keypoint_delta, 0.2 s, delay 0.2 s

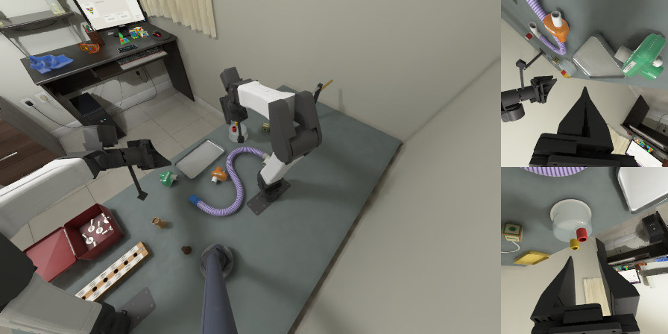R -71 506 583, -23 77 59, -93 -1 -36, 42. L -309 514 361, 56 56 60, -81 50 29, 0. Camera 633, 0 83 56, 100 0 0

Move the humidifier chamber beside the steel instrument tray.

R494543516506498503497498501 L500500500500500500500500500
